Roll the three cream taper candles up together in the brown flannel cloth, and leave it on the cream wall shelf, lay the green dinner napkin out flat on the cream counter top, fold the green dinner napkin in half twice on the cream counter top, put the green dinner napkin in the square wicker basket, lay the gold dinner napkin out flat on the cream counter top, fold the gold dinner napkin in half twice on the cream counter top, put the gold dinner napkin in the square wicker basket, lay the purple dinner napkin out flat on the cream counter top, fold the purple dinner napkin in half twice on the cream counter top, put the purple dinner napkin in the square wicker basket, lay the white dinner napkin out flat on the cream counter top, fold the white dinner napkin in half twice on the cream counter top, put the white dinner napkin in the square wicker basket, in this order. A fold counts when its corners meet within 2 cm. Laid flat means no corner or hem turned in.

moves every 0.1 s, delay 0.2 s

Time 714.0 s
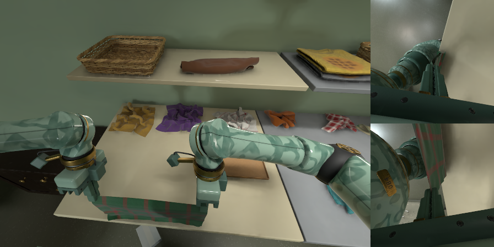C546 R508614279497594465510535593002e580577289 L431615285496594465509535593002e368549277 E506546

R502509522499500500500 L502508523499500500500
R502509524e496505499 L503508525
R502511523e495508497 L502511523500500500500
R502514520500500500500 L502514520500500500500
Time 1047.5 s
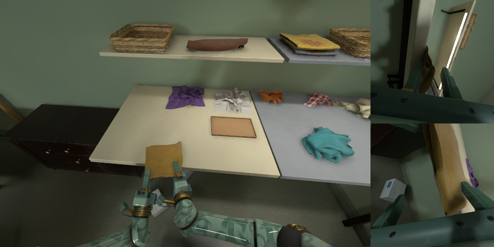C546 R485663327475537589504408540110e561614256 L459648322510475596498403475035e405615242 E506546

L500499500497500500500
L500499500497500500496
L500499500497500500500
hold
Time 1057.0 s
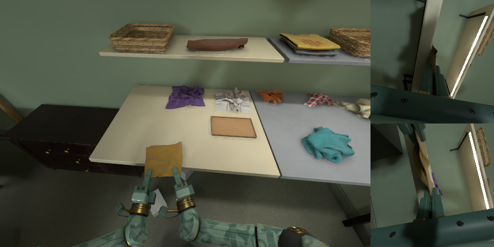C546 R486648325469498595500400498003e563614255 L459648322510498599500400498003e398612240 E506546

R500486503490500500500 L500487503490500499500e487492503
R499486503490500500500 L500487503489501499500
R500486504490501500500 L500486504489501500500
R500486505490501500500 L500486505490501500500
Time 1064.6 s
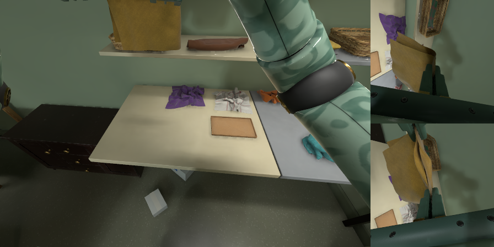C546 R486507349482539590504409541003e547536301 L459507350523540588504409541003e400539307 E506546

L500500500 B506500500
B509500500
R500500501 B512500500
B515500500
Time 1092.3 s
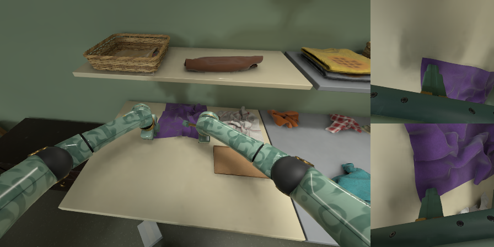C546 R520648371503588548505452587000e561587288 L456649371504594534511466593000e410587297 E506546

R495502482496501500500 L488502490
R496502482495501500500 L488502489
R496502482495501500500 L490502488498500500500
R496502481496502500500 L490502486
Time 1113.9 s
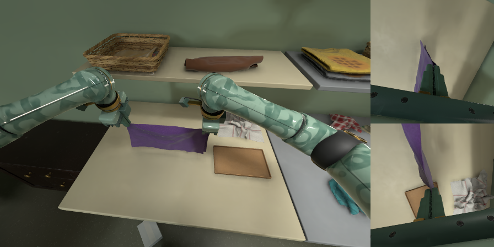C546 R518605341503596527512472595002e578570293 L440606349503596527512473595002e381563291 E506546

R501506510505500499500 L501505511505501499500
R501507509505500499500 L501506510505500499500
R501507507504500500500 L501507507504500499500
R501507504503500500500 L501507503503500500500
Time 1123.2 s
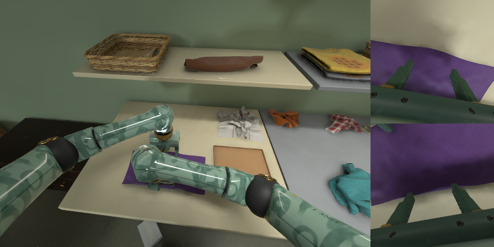C546 R475642308502599517599500488074e542596280 L476643339500600500599500488074e415583301 E506546

R499511500 L499511500
R500510499 L500510500
R500508499 L500507500
R501507499 L500505500
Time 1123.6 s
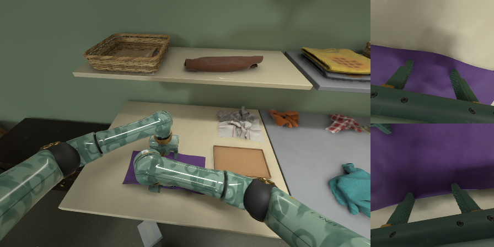C546 R474647308502598518599500488074e542597278 L475649339500600500599500488074e415586300 E506546

hold
hold
hold
hold
R500502500
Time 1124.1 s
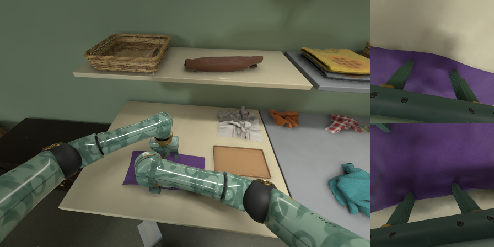C546 R474649308503598517599500488074e542598278 L475650339499600500599501488074e416587299 E506546

R500503500 L499503499
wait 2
R500503500500500501490 L500503500500500499490
R500503500500500501490 L500503500500500499490
L500503499499500500503
hold
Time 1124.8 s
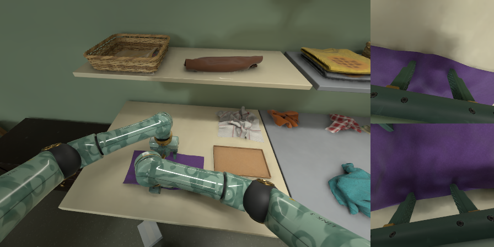C546 R474649309502598518599500488065e542598278 L475650339500600501599500488064e415587299 E506546

hold
R500503499500500500492 L499503499500500499490
L499503500500500499490
R500503500500500501503
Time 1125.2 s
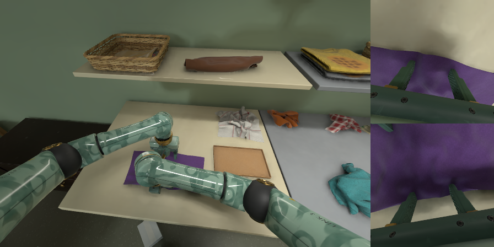C546 R474649308503598518599500488063e541598278 L475650339500600500599500488066e416587300 E506546

hold
R501503500499500500490 L499503499500500500493
R501503500499501500490
hold
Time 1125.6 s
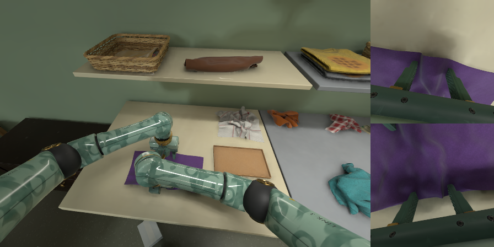C546 R474649308502598518599500488060e542598278 L475650339500600500599500488055e415587299 E506546

R500503500
R500503500500500501493 L500503500499500499492
hold
R500503500500500500500 L500503499500500500500
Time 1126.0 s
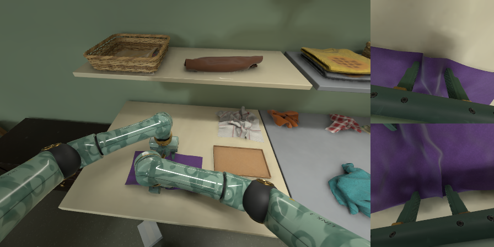C546 R474649308503598517599500488050e541598278 L474650339500600501599500488043e415587299 E506546

L500503499500500500503
R500503500500500501492 L500503500500500500493
hold
hold
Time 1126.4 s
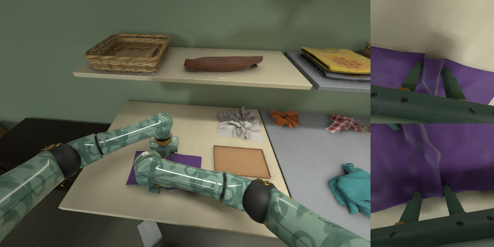C546 R474649308503598517599500488035e541598278 L475650339500600500599500488045e415587299 E506546

R500503500500500500503
R500503500500500500493 L499503499499500499492
R501503500500500500490
L500503499500500500503
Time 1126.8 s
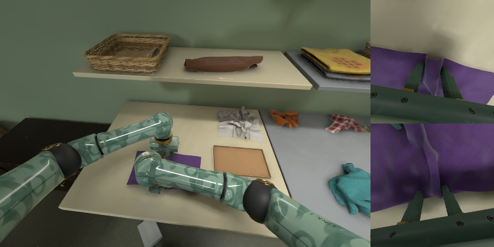C546 R474649308502598518599500488037e541598278 L475650339500600501599500488028e416587299 E506546

hold
R500503499500500501492 L499503499500500500490
L499503500499500500490
R500503499499500500503
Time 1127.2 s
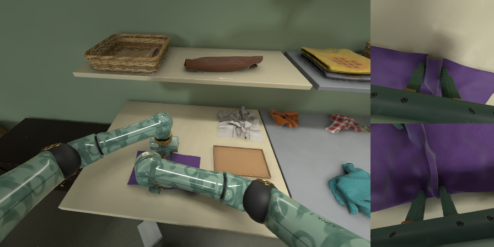C546 R474649308502598518599500488021e541598278 L475650339500600501599500488031e415587299 E506546

hold
R500503500500500500493 L500503499500500500492
R500503500500500500490
hold
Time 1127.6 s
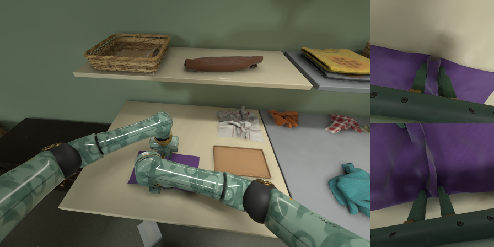C546 R474649308502598517599500488024e541598278 L475650339500600500599500488019e416587299 E506546

L499503500500500499503
R501503499500500501494 L499503500500500499495
hold
hold
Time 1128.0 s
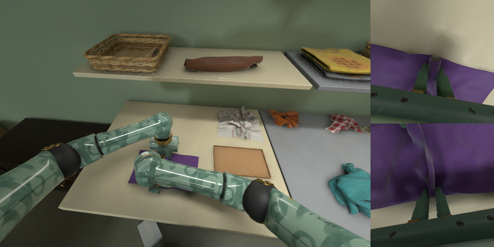C546 R474649308502598518599500488014e541598278 L475650339500600500599500488016e415587299 E506546

hold
R500503500499500500495 L500503499500500500495
R500503500499500500495
hold
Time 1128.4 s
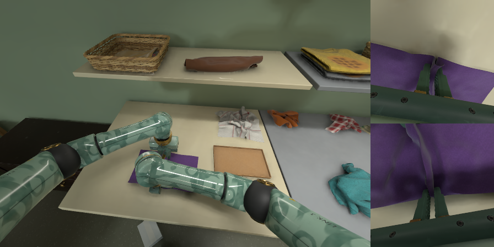C546 R474649308502598518599500488006e542598278 L475650339500600500599500488004e415587299 E506546

hold
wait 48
R500500499 L500500499499499500500
R500495500 L500495499
R500488500500499500500 L500488500500499500500
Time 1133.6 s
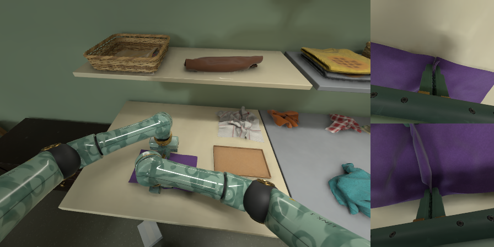C546 R474649308502598517599500488003e542598278 L475650339500600501599500488003e415587299 E506546

R500482500500498500500 L500482500
R500479499500498500500 L500479499500498500500
R499477500500498500500 L499477499
R498475500500500501500 L498475499500499501500
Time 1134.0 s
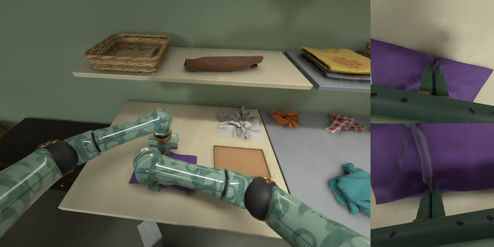C546 R474644308502598517599500490003e542597279 L475644339500600500599500489003e414585300 E506546

R497472499 L498472498500501502500
R495469498500501502500 L497469498500501503500
R493468498500502502500 L495468498500501503500
R492471497500502502500 L494471497500502503500
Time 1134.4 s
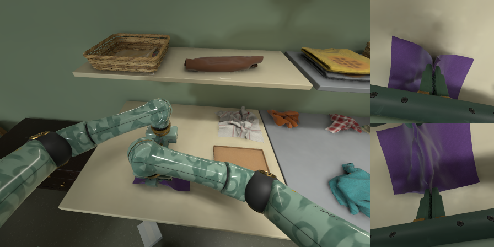C546 R473632308500598518600502490003e542593282 L474633338499600501599501490003e412579303 E506546

R491475496500501502500e496482512 L493475496500502503500
R490481496500500503500e498482513 L491480496500501503500
R489485496500500504500e497487508 L489484496500500504500
R486487496500500505500 L486487496500500505500
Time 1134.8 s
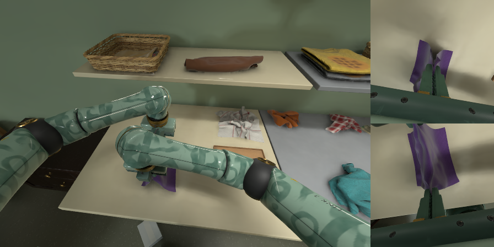C546 R469620307497598518599506488003e540587286 L471621337495600502599506488003e410571306 E506546

R483487495501500505500 L484487496500500505500
R481488494501500505500 L482488495500500505500
R481489495500500506500 L480489495500500506500
R480491495500500506500 L479491495500500506500
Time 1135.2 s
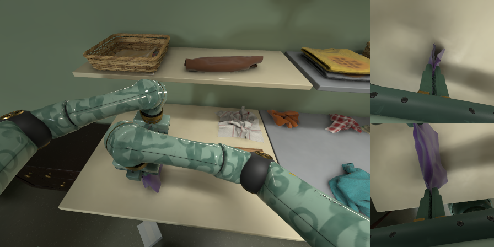C546 R463614305490598519599512488003e537583288 L465615335488599502599512488003e406565307 E506546

R480493495501500505500 L479493495500500506500e490493497
R480494494501500505500 L480495495500500506500
R481496495500500506500 L481497496500500505500
R482498496500500506500 L481498496501500505500
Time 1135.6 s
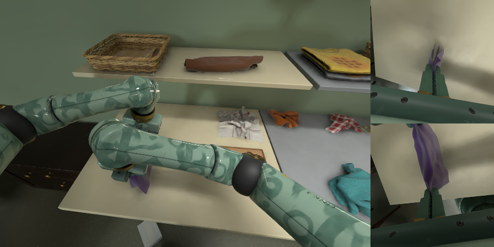C546 R454611303482596520597520488003e532582287 L456612334479598503597521488003e401561306 E506546

R481500497501500506500 L480500496501500505500
R479501496501500505500 L480501496500500506500
R480501496501500505500 L480501497500500506500
R481501496501500506500 L481501498501500505500
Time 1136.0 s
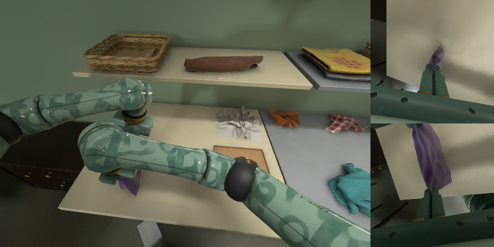C546 R445611302475595520595528488003e527583285 L447611332472596504595528488003e396558304 E506546

R483502497501500506500e496497500 L483502498501500505500
R487501497500500505500e499493504 L487502498500500505500
R492500498500500503500e501494504 L491501499500500503500
R497500499500500502500 L496500499500500502500
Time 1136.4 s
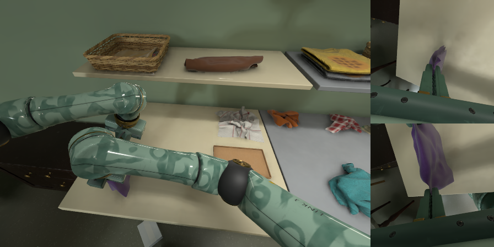C546 R437611301468592522593535488003e524583283 L439612331465594505593535488003e392557302 E506546

hold
R500500500
hold
hold
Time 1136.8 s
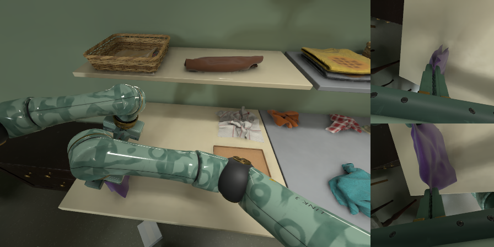C546 R436612301466591522592537488003e524581284 L438612331463593505592538488003e392557301 E506546

hold
hold
hold
hold
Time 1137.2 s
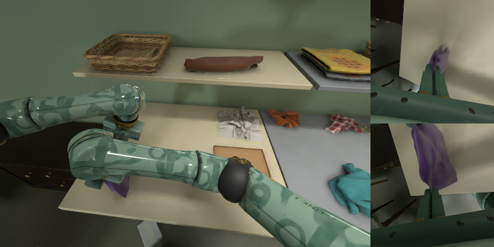C546 R436612301466591522592537488003e524581284 L438612331463593504592538488003e392557301 E506546

hold
hold
hold
L500499500
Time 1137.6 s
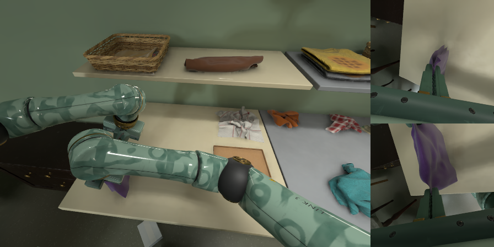C546 R436612301466591522592537488003e524581284 L438612331463593504592538488003e392557301 E506546

hold
hold
hold
hold
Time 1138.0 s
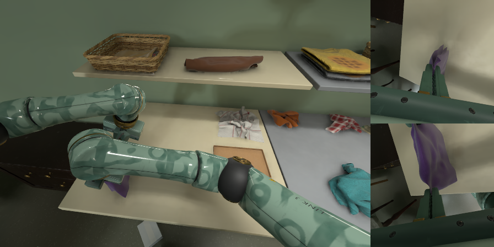C546 R436612301466591522592537488003e524581284 L438612331463593504592538488003e392557301 E506546

L500500500
R499504499 L500504500
R499508499500500501500 L499509499500500501500
R499511500 L498511499
R500511500501500501500 L499510500501500501500
